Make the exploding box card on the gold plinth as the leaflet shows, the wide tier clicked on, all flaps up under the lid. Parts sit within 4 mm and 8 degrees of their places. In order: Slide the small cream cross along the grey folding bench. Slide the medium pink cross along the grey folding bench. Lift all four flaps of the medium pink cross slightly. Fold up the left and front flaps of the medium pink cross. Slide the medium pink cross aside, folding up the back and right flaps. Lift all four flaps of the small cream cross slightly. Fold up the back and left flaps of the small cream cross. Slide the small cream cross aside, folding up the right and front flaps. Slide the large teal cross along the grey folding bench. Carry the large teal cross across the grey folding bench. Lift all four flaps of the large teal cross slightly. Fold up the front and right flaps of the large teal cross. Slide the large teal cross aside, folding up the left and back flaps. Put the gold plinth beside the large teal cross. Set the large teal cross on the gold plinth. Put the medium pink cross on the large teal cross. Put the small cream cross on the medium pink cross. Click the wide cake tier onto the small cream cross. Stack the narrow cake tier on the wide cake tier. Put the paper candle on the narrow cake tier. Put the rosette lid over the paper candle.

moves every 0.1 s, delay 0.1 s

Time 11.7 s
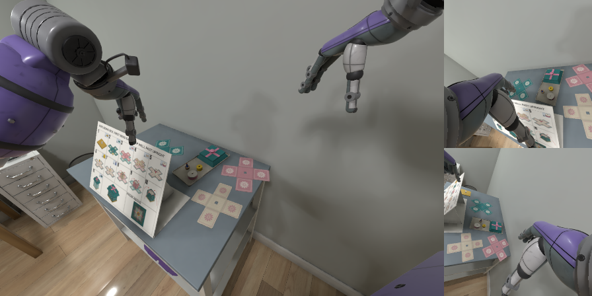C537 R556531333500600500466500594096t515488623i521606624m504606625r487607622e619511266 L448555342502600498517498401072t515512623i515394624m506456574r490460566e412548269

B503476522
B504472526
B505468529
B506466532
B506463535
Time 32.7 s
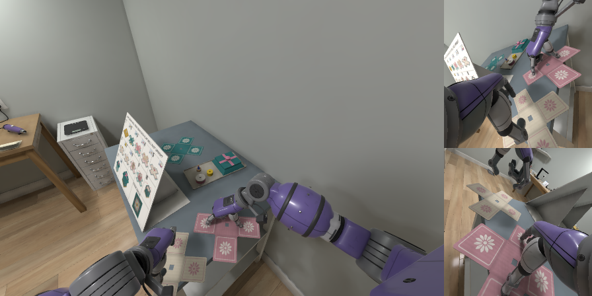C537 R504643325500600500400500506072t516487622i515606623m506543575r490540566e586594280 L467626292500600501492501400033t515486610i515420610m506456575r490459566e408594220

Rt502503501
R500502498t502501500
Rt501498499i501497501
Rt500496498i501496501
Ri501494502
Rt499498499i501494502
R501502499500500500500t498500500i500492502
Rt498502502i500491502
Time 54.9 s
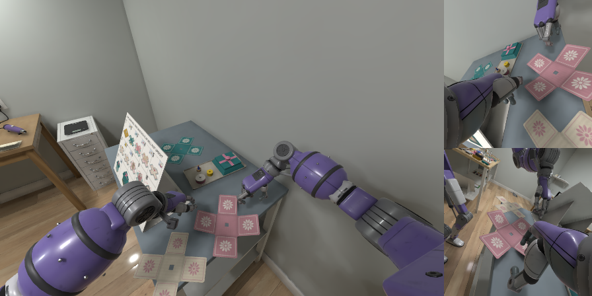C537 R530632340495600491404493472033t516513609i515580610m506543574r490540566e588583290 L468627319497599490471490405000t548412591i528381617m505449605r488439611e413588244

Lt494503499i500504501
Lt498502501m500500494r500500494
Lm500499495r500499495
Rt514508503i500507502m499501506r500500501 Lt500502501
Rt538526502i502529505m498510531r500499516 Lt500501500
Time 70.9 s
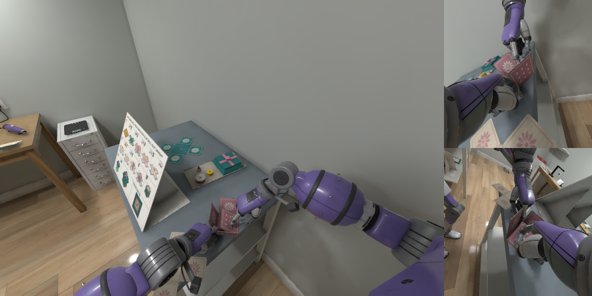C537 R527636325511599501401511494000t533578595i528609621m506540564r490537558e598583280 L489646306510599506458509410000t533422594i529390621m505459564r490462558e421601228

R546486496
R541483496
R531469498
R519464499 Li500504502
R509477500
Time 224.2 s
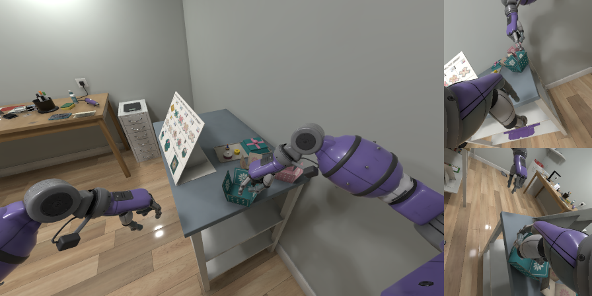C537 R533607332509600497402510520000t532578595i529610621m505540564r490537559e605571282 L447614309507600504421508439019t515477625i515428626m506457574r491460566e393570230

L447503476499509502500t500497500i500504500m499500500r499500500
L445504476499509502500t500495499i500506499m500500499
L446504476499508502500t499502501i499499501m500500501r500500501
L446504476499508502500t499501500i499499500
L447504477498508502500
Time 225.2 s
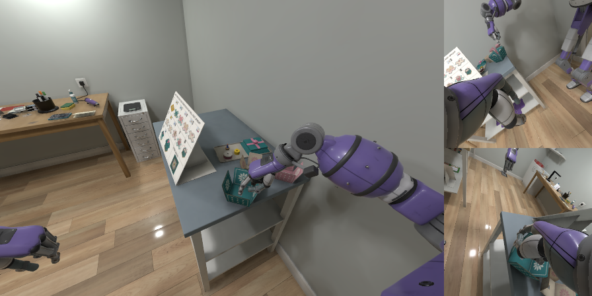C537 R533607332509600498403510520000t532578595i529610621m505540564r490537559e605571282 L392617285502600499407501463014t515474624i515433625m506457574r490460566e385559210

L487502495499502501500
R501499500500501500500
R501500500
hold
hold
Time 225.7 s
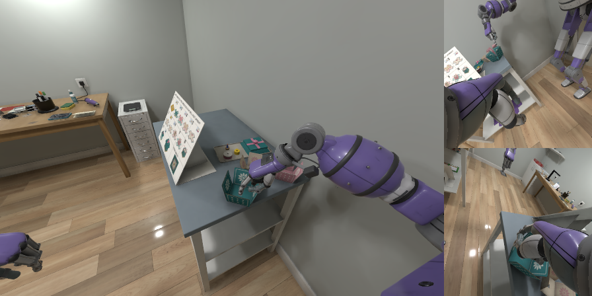C537 R533607332510600497403510521000t532578595i529610621m505540564r490537559e605571282 L386618282501600498406500466014t515474624i515433625m506457574r490460566e384558210

hold
L500500500
B501502498
B502504496
B503505495
B503507493
B504509491
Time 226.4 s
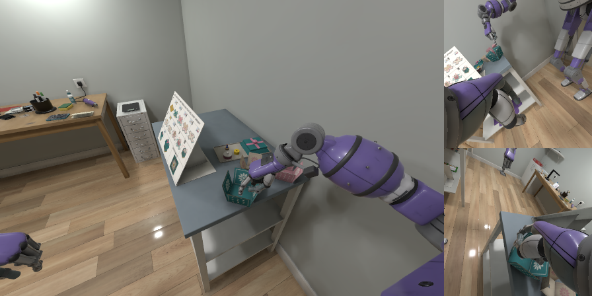C537 R533607332510600497403510521000t532578595i529610621m505540564r490537559e606571282 L386618282501600498406500465014t515474624i515433625m506457574r490460566e385558210

B506511489
B507512487
B508514485
B508516484
B509518483
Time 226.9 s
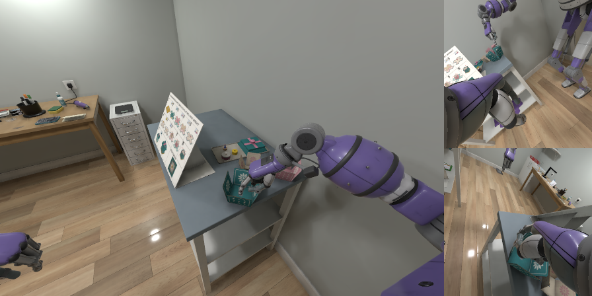C537 R533607332509600497403510521000t532578595i529610621m505540564r490537559e606571283 L386618282501600498406500465014t515474624i515433625m506457574r490460566e385558209

B510520480
B511521478
B512522477
B512524476
L500500500 B514526473
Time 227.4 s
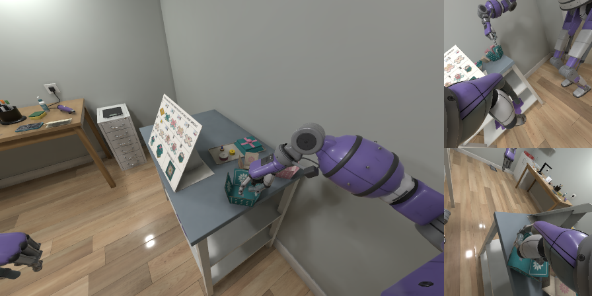C537 R533607332509600497403510521000t532578595i529610621m505540564r490537559e606571283 L386618282501600498406500465014t515474624i515433625m506457574r490460566e386558209

B514527472
B515528471
B516530470
B517532467
B518533466
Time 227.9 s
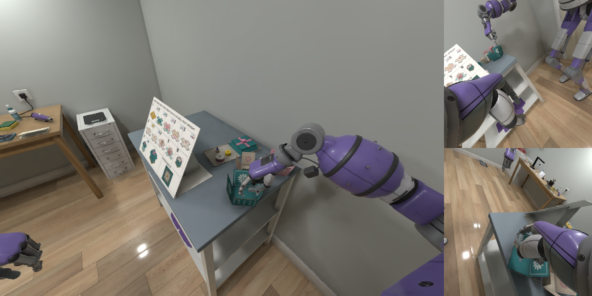C537 R533607332509600497403510521000t532578595i529610621m505540564r490537559e606571283 L386618282501600498406500465014t515474624i515433625m506457574r490460566e386558209

B518534465
B519535464
B519535463
B520537462
B521538461
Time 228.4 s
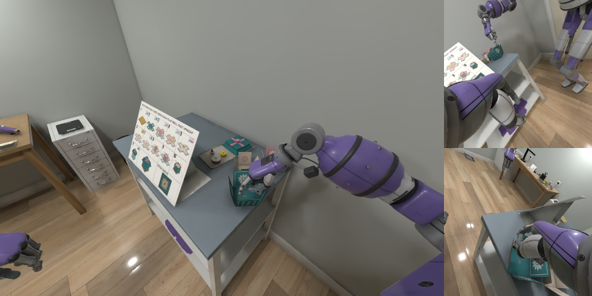C537 R533607332509600497403510521000t532578595i529610621m505540564r490537559e606571283 L386618282501600498406500465014t515474624i515433625m506457574r490460566e386558208

B521539461
B522540459
B522540459
B522540458
B522541457
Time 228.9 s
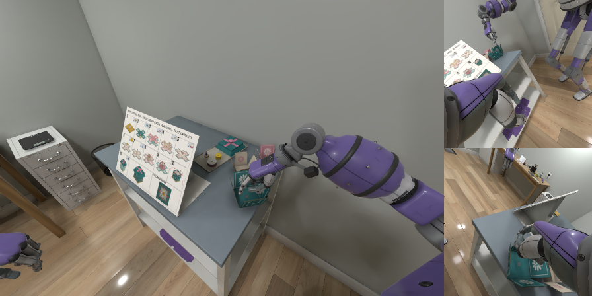C537 R533607332509600497403510521000t532578595i529610621m505540564r490537559e607571283 L386618282501600498406500465014t515474624i515433625m506457574r490460566e387558208

B523542457
B523542457
B524543456
B523542456
B523542456
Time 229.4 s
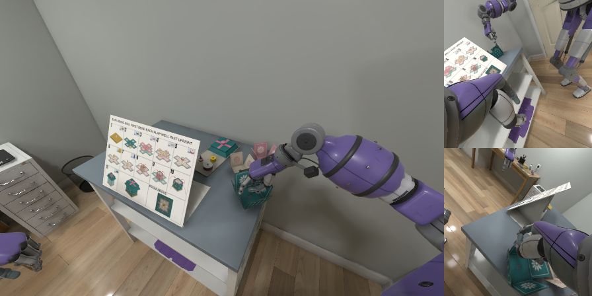C537 R533607332509600497403510521000t532578595i529610621m505540564r490537559e607571283 L386618282501600498406500465014t515474624i515433625m506457574r490460566e387558208

B523542456
B524543456
B524543456
B523542456
B524543455
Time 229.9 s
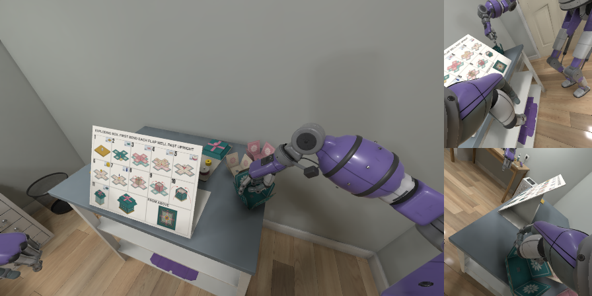C537 R533607332509600497403510521000t532578595i529610621m505540564r490537559e607571283 L386618282501600498406500465014t515474624i515433625m506457574r490460566e387558208

B523542456
B523542457
B522541458
B522541458
B522541458
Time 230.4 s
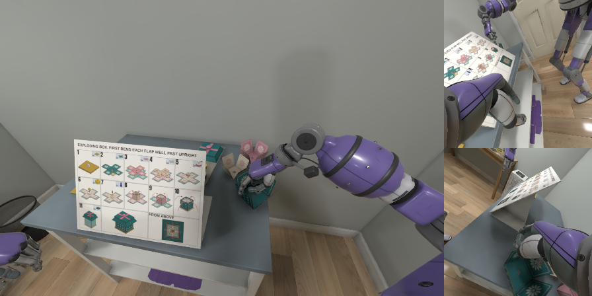C537 R533607332509600497403510521000t532578595i529610621m505540564r490537559e606571284 L386618282501600498406500465014t515474624i515433625m506457574r490460566e387558208

B522539459
B521538460
B521538461
B520537462
B519536463
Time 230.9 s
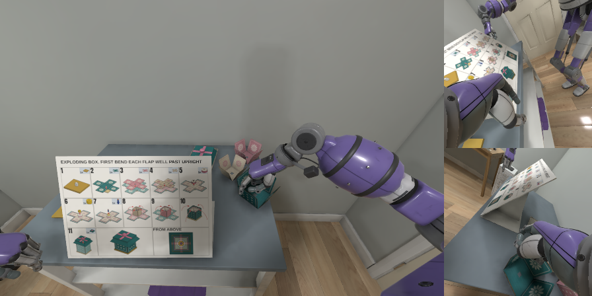C537 R533607332509600497403510521000t532578595i529610621m505540564r490537559e606571283 L386618282501600498406500465014t515474624i515433625m506457574r490460566e386558208

B519535464
R501500500 B519535465
B518534466
B517532467
B516530468
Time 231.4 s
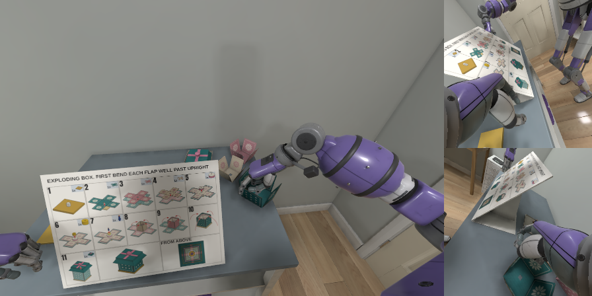C537 R533607332510600497403510521000t532578595i529610621m505540564r490537559e607571283 L386618282501600498406500465014t515474624i515433625m506457574r490460566e386558209

B516529470
B515528472
B514526473
B513525474
B512523476
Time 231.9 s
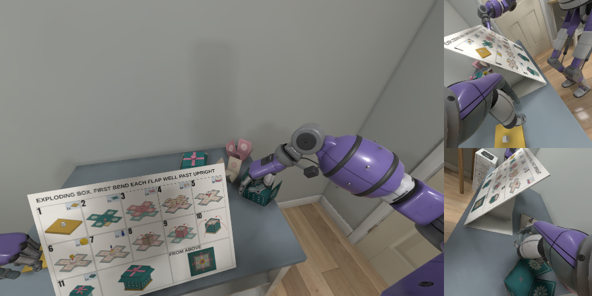C537 R533607332510600497403510521000t532578595i529610621m505540564r490537559e606571283 L386618282501600498406500465014t515474624i515433625m506457574r490460566e386558209

B511522478
B510520479
B510519481
B509517483
B508515485
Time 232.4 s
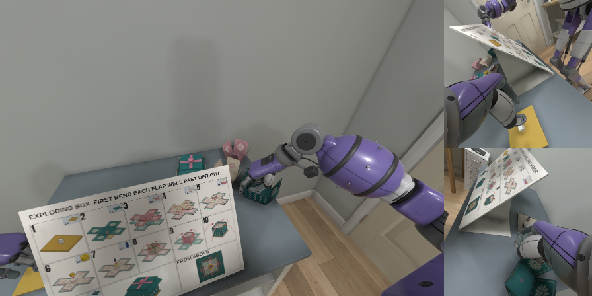C537 R533607332509600497403510521000t532578595i529610621m505540564r490537559e606571283 L386618282501600498406500465014t515474624i515433625m506457574r490460566e385558210

B507514486
B506512488
B505510490
B504508492
B503506493
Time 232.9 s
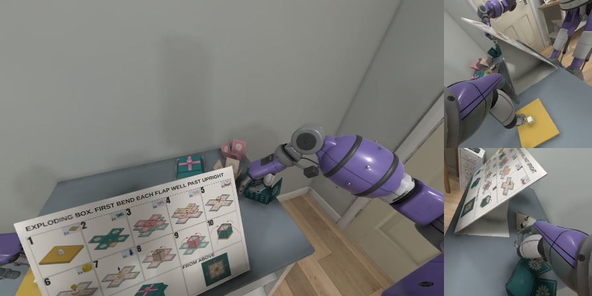C537 R533607332510600497403510521000t532578595i529610621m505540564r490537559e606571282 L386618282501600498406500465014t515474624i515433625m506457574r490460566e385558210

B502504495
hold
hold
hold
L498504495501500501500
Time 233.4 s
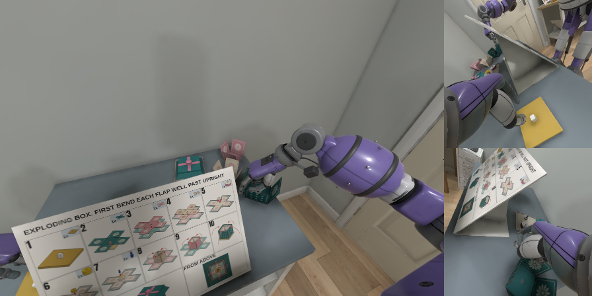C537 R533607332510600497403510521000t532578595i529610621m505540564r490537559e605571282 L386618282501600498406500465014t515474624i515433625m506457574r490460566e384558210

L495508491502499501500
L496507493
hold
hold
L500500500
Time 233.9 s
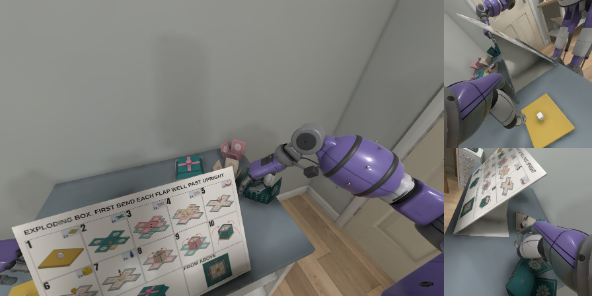C537 R533607332510600497403510521000t532578595i529610621m505540564r490537559e605571282 L385620280500600500406500465014t515474624i515433625m506457574r490460566e384558208

hold
hold
L497500484500499500500
L493500468500497500500
L491500459500496500500
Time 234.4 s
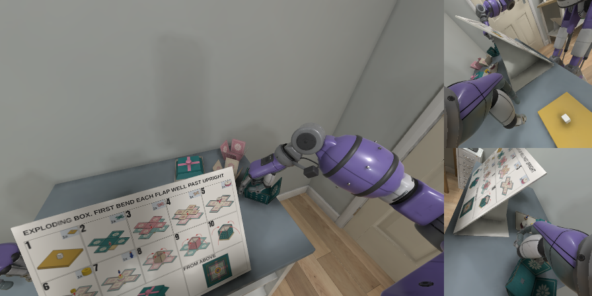C537 R533607332509600497403510521000t532578595i529610621m505540564r490537559e605571282 L384620276500600500407500464014t515474624i515433625m506457574r490460566e384557205

L492500462500496500500
L494500475
hold
L500500499
hold
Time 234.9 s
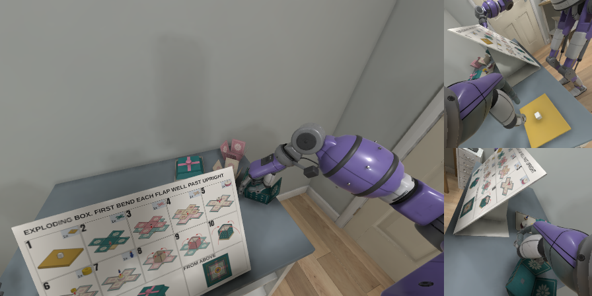C537 R533607332509600497403510521000t532578595i529610621m505540564r490537559e605571282 L381620263500600500408500460014t515474624i515433625m506457574r490460566e383548193

L500500498
L498500487
L496500478
L496500481500501500500
hold
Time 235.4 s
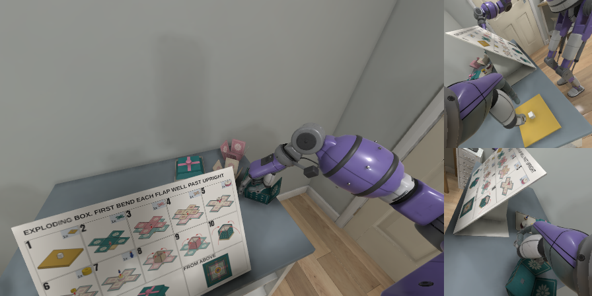C537 R533607332509600497403510521000t532578595i529610621m505540564r490537559e605571282 L380620258500600500408500460014t515474624i515433625m506457574r490460566e383545190

L500500499
hold
L500502500
L500515500
L500528500
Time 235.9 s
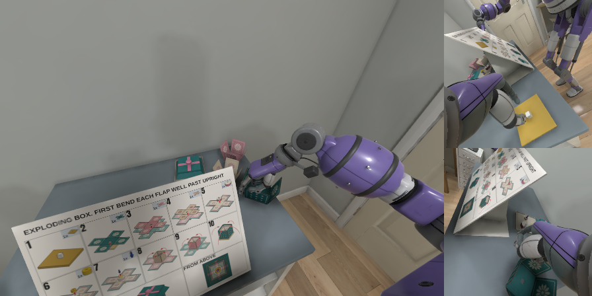C537 R533607332510600497403510521000t532578595i529610621m505540564r490537559e605571282 L380621257500600500408500461014t515474624i515433625m506457574r490460566e383544189

L500531500
L500524501
L500514500
hold
hold
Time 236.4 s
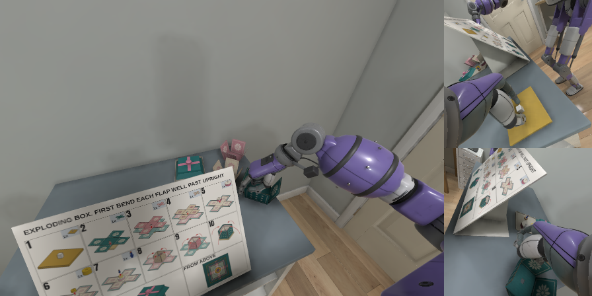C537 R533607332510600497403510521000t532578595i529610621m505540564r490537559e605571282 L380632257500600500408500461014t515474624i515433625m506457574r490460566e384551192

Lt501498500i500502500
Lt500496500i500504500
Li500504500
Lt500497500i500505500
Lt500497500i500505500
Li500505500
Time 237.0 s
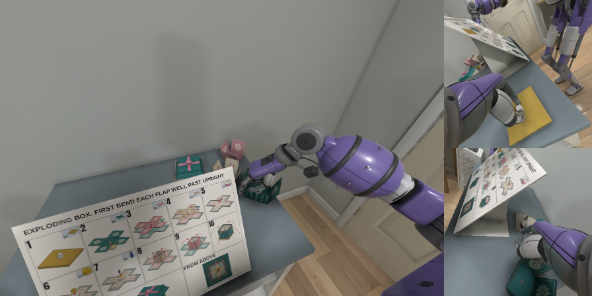C537 R533607332510600497403510521000t532578595i529610621m505540564r490537559e605571282 L380632257500600500408500461007t515469624i515438625m506457574r490460566e384551192

Lt500497500i501505500
Lt500497501i501505500
hold
Lt500497499i500505498
Lt501489496i502513495m500500497r500500498
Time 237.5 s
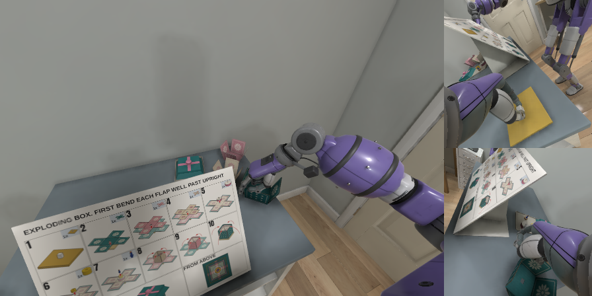C537 R533607332510600497403510521000t532578595i529610621m505540564r490537559e605571282 L380632257500600500408500461002t515467625i516442626m506457574r490460566e384551192

Lt502481492i503519491r500500497
L500499500t503480492i504519492m500500497r500500497
L500493500t503479492i504520492m500500497r500500497
L500485500m500500497r500500497
L500476500t505481493i497520491m500500497r500500497
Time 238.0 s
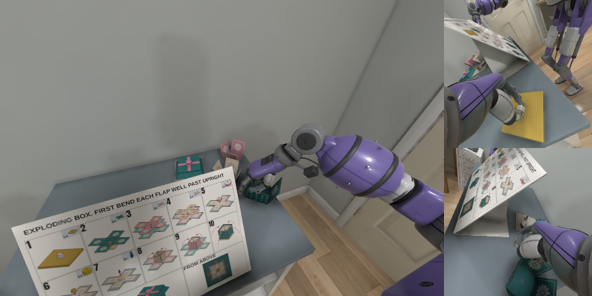C537 R533607332510600497403510521000t532578595i529610621m505540564r490537559e605571282 L380630257500600500408500461000t512464623i519444626m506456570r490460562e384550192

L501472500t507481493i504521491m500500497r500500497
L500480500
L500491500i503520491m500500497r500499498
hold
hold
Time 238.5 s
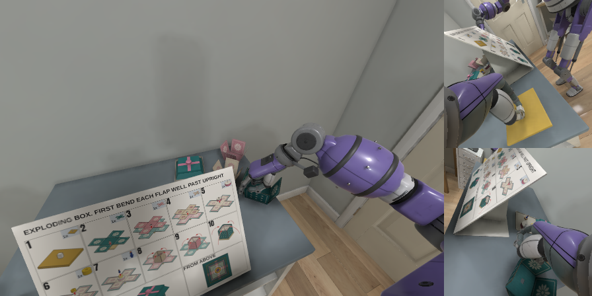C537 R533607332510600497403510521000t532578595i529610621m505540564r490537559e605571282 L380621257500600500408500461000t515465624i516444625m506456565r490459558e383545190

Lm500499498r500499499
B500499501
B499498503
Lt502480492r499499499 B498496505
B496494508
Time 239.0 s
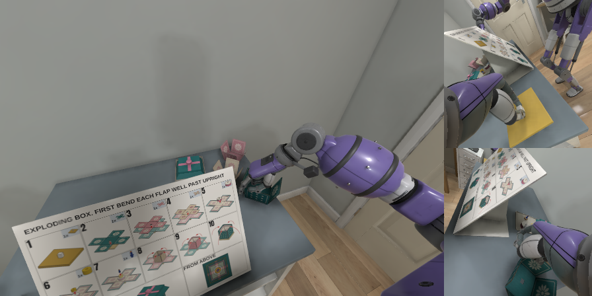C537 R533607332510600497403510521000t532578595i529610621m505540564r490537559e605571282 L380622257500600500408500461001t516465624i516444625m506455563r490458556e383545190

B495491510
B494489513
B494487515
B493486517
B492484519
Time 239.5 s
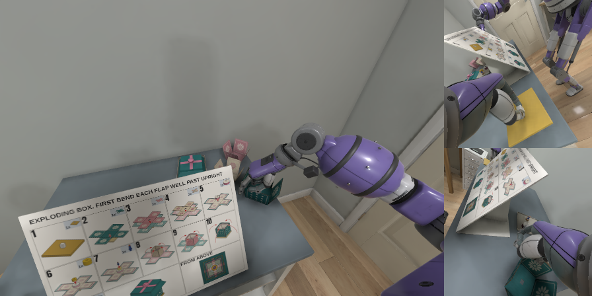C537 R533607332510600497403510521000t532578595i529610621m505540564r490537559e605571282 L380622257500600500408500461000t515465624i516444625m506455563r489457556e383545190

B491483522
B490481524
B489478527
B488476528
B488475530
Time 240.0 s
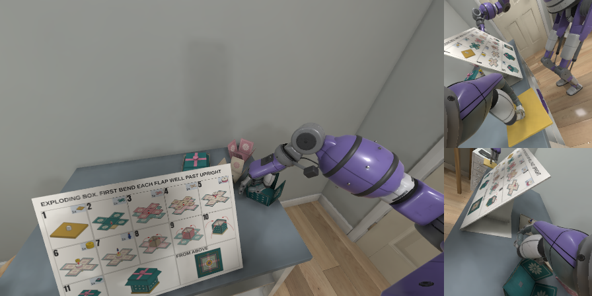C537 R533607332510599497403510521000t532578595i529610621m505540564r490537559e605571282 L380622257500600500408500461000t515465624i516444626m506455563r489457556e382545191

B487474532
B486472534
B485470536
B485469537
B484468540
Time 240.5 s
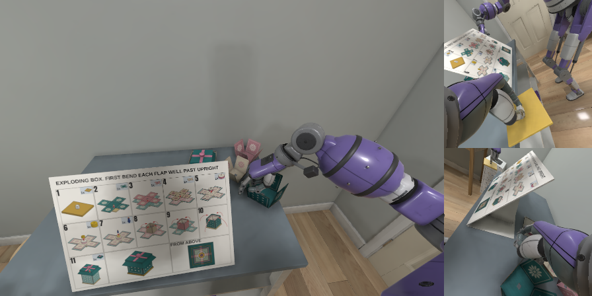C537 R533607332510599497403510521000t532578595i529610621m505540564r490537559e605571281 L380622257500600500408500461000t515465624i516444626m506455563r489457556e381545192

B484466541
B483465543
B483464544
B482462546
B481462546
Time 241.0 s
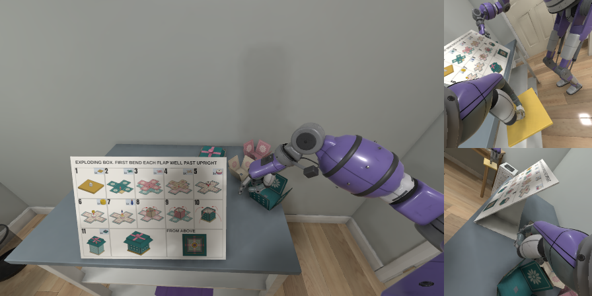C537 R533607332510599497403510521000t532578595i529610621m505540564r490537559e604571281 L380622257500600500408500461000t515465624i516444626m506455563r489457556e381545192

B481461547
B480459549
B481459549
B480458551
B480458551
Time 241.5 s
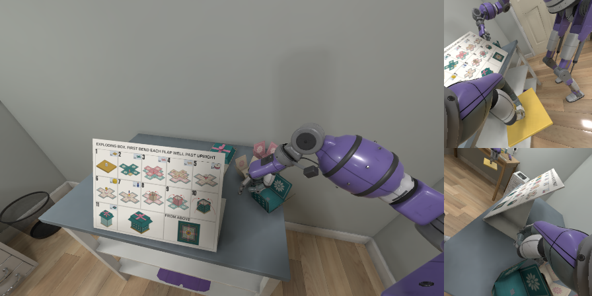C537 R533607332510599497403510521000t532578595i529610621m505540564r490537559e604571281 L380621257500600500408500461000t515465624i516444626m506455563r489457556e381545192

B479457552
B479457552
B479455554
B479455554
B479455554
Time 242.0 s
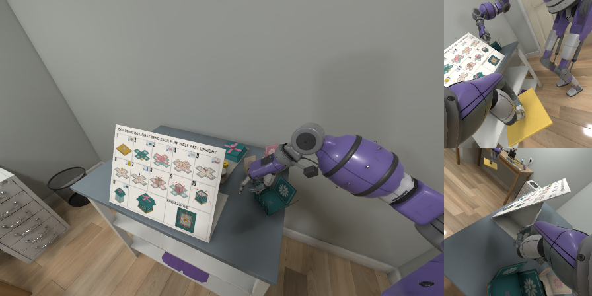C537 R533607332510599497403510521000t532578595i529610621m505540564r490537559e604571281 L380622257500600500408500461000t515465624i516444626m506455563r489457556e381545193

B479455554
B479455554
B479456553
B479455554
B479456553
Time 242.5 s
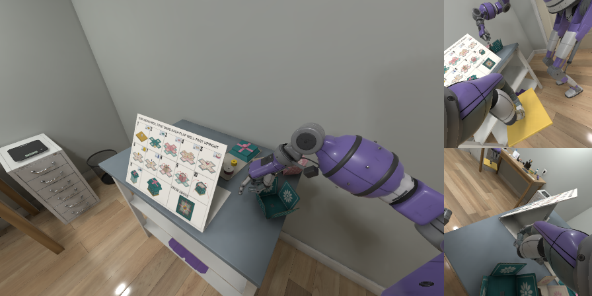C537 R533607332510599497403510521000t532578595i529610621m505540564r490537559e604571281 L380622257500600500408500461000t515465624i516444626m506455563r489457556e381545192

B479455554
B479456553
B479457552
B480458551
B480459550
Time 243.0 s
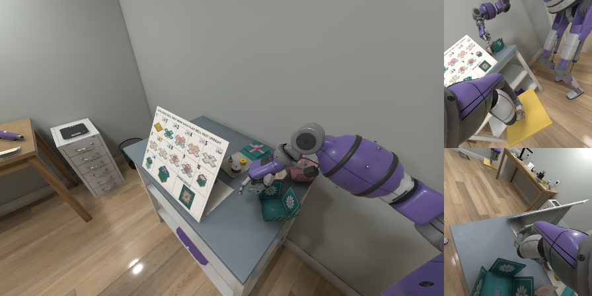C537 R533607332510599497403510521000t532578595i529610621m505540564r490537559e604571281 L380621257500600500408500461000t515465624i516444626m506455563r489457556e381545192

B480459550
B481459549
B481460547
B481461547
B482462546
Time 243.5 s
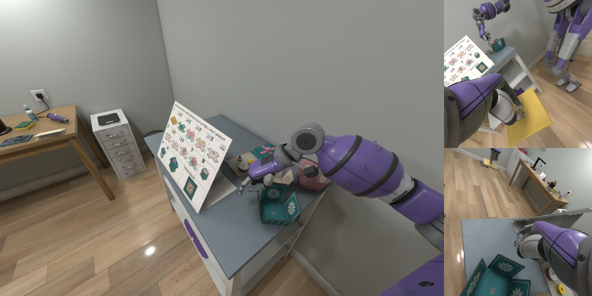C537 R533607332510599497403510521000t532578595i529610621m505540564r490537559e604571281 L380622257500600500408500461000t515465624i516444626m506455563r489457556e381545192

B483464543
B483465542
B484467541
B484468540
B485469538
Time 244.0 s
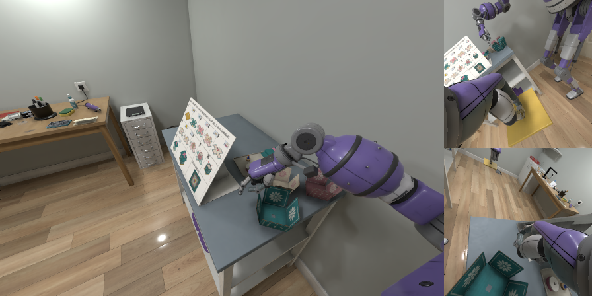C537 R533607332510600497403510521000t532578595i529610621m505540564r490537559e604571281 L380621257500600500408500461000t515465624i516444626m506455563r489457556e381545192

B485470536
B486472534
B487474532
B487475531
B488476529
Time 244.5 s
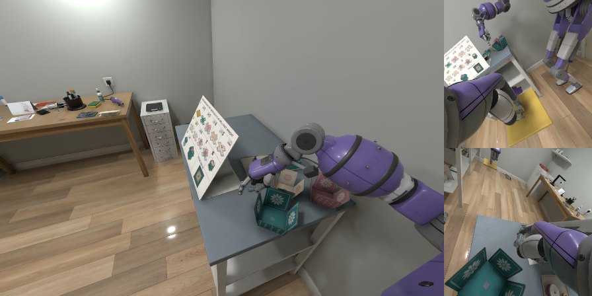C537 R533607332510599497403510521000t532578595i529610621m505540564r490537559e605571281 L380622257500600500408500461000t515465624i516444626m506455563r489457556e382545191

B489479525
B490480524
B491482523
B492483520
B492485518
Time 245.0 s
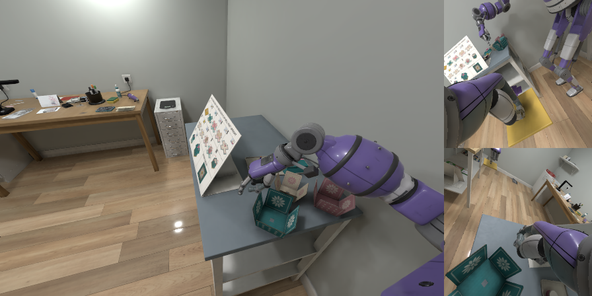C537 R533607332510600497403510521000t532578595i529610621m505540564r490537559e605571282 L380622257500600500408500461000t515465624i516444626m506455563r489457556e382545191

B493487515
B495490513
B496492511
B496493509
B497495506
